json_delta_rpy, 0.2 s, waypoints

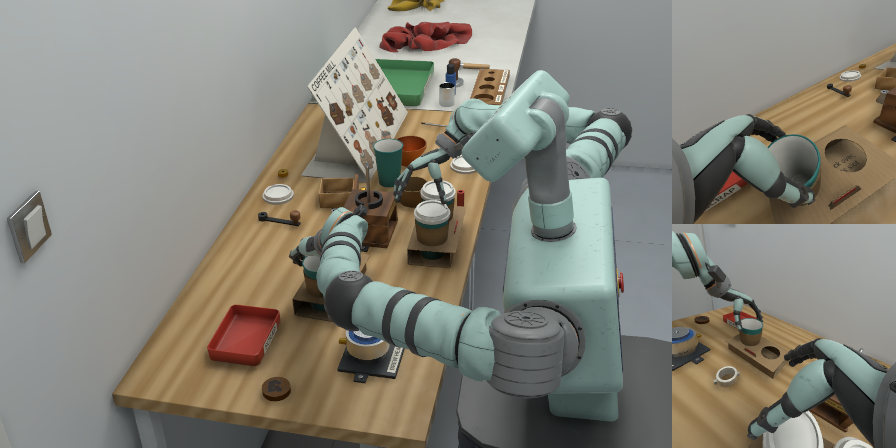R 326 -454 173, -1 52 -85, 100 4 2, 81, tips 13 -10 103, 17 89 104, 3 90 106. L 511 -276 112, -7 -46 -89, -99 14 1, 74, tips 13 2 104, 18 -84 105, 3 -84 105. Base. Camera 72 1201 1182, 22 -81 -54, -97 -22 -6

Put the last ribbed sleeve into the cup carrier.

{"right": {"position": {"x": 7.2, "y": -39.7, "z": 0.8}, "rotation": {"roll": 0.5, "pitch": -0.1, "yaw": -9.0}, "thumb": {"thumb_x": 0.6, "thumb_y": 0.3, "thumb_z": 0.2}, "index": {"index_x": 0.0, "index_y": 0.0, "index_z": -0.1}, "middle": {"middle_x": 0.0, "middle_y": 0.2, "middle_z": 0.0}}, "left": {"position": {"x": -3.9, "y": 12.7, "z": 14.7}, "rotation": {"roll": 0.5, "pitch": -0.1, "yaw": -1.0}, "grip": 1.00, "thumb": {"thumb_x": 0.0, "thumb_y": 9.0, "thumb_z": -1.0}, "index": {"index_x": 0.0, "index_y": -6.0, "index_z": -1.0}, "middle": {"middle_x": 0.0, "middle_y": -6.5, "middle_z": 0.0}}, "base": {"forward": -0.1, "left": 0.2, "turn_left": 0.0}}
